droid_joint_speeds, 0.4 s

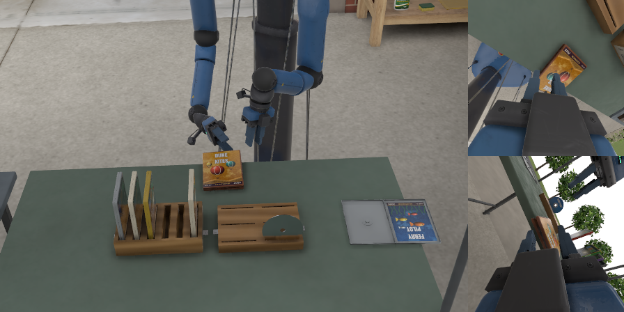R joints -20 -22 77 -54 50 -33, 324 19 24, 53 85 0, 23 -15 96, 47. L joints -7 -8 130 3 -110 69, 392 163 137, 18 -8 -98, 85 -50 19, 27. Torso joints 703. Base. Camera 1762 850 1303, -68 -38 -63, -47 88 -2

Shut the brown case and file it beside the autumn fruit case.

[0.45, 0.13, -0.24, -0.34, 0.38, -0.50, 0.55, 0.00, 0.00, 0.00, 0.00, 0.00, 0.00, 0.72, 0.000, 0.000, 0.000, 0.000]
